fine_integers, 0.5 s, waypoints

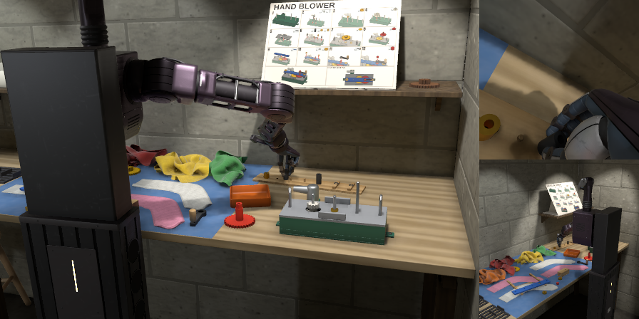R 526 -397 34, 0 0 -100, 88 -47 0, 9, tips 13 27 104, 20 49 105, 5 48 105, -8 35 47, -18 35 43. Base. Camera -1067 -665 579, 92 25 -29, 25 -97 -4
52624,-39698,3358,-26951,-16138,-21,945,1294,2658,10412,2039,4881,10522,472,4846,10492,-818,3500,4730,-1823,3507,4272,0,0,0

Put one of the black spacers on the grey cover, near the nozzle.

50980,-40016,5268,-26957,-16163,-30,0,1393,4050,10011,1847,4082,10223,472,4246,10192,-903,3568,4669,-1801,3528,4242,-7,5,0
